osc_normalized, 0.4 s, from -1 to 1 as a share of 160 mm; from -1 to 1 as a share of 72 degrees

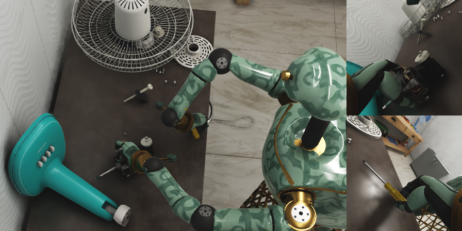R 341 -168 23, 1 -2 -100, -86 -52 0, 12, tips 13 25 104, 18 50 105, 4 49 106. L 530 -36 48, 15 -10 -98, -68 71 -18, 71, tips 4 1 103, 19 -84 106, 4 -81 105. Camera 373 714 1615, 2 -50 -86, -100 -9 3

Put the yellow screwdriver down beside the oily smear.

[0.001, -0.001, -0.019, 0.000, 0.000, 0.000, 1.00, 0.000, 0.000, 0.000, 0.000, 0.000, 0.000, 0.000, 0.000, 0.000, 0.000, 0.000, 0.000, 0.000, 0.000, 0.000, -0.39, 0.000, 0.000, 0.000, 0.000, 0.000, 0.000, 0.000, 0.000, 0.000]
